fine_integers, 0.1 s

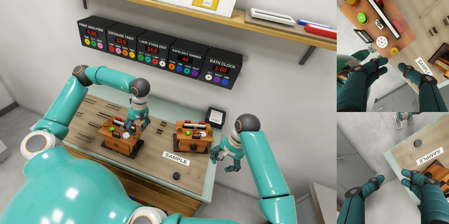R 430 -346 227, 0 0 -100, 28 96 0, 36, tips 0 -27 146, 12 26 147, -12 26 147. L 378 40 209, -4 2 -100, 85 -52 -4, 22, tips 0 20 145, 12 -18 146, -12 -19 146. Base. Camera -36 -280 823, 67 30 -68, 51 -85 13
42984,-34593,22691,4464,31057,-25,3607,0,-2711,14580,1152,2629,14692,-1151,2584,14668,37765,4030,20909,-27038,-15224,342,2169,0,1999,14540,1151,-1844,14614,-1152,-1916,14645,0,0,0

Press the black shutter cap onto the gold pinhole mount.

42957,-34711,22666,4473,31056,-20,3630,0,-2704,14583,1152,2668,14695,-1152,2556,14674,37732,3892,20920,-27038,-15216,337,2145,0,1933,14532,1151,-1845,14598,-1151,-1927,14640,0,0,0
